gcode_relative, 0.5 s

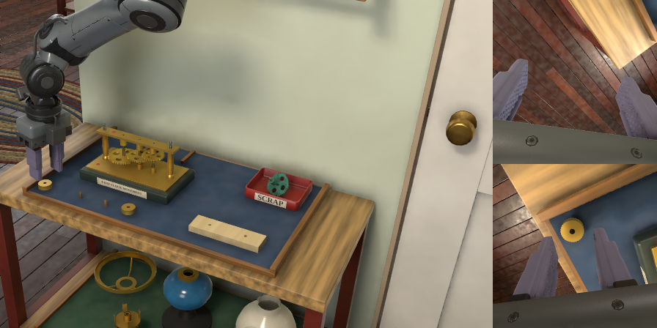R 278 -210 61, 1 7 -100, 95 -31 -2, 40. L 394 -9 218, -2 -16 -99, -79 -60 11, 94. Base. Camera -637 -917 723, 83 26 -50, 33 -94 6

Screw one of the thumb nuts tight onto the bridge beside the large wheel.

T1 G91 G1 X-1.0 Y2.1 Z-15.2 A22.6 B-7.5 C6.5 S39.7
